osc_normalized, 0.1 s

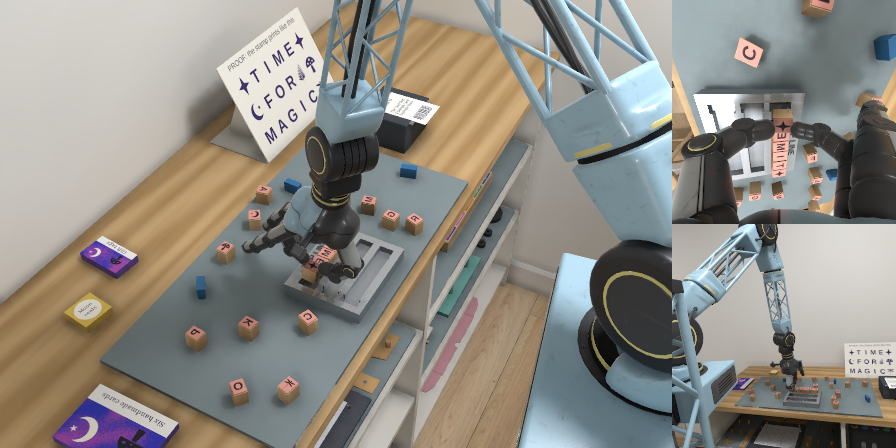R 554 -246 65, 21 -6 -98, 97 -13 21, 18, tips 0 -23 158, 30 108 170, 0 18 160, -30 105 171. Base. Camera 199 599 996, 26 -69 -67, -94 -35 0

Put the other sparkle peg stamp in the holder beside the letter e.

[-0.006, 0.000, -0.004, 0.008, -0.008, 0.005, 0.95, 0.000, 0.000, 0.000, 0.000, 0.000, 0.000, 0.000, 0.000, 0.000, 0.000, 0.000, 0.000, 0.000, 0.000, 0.000]
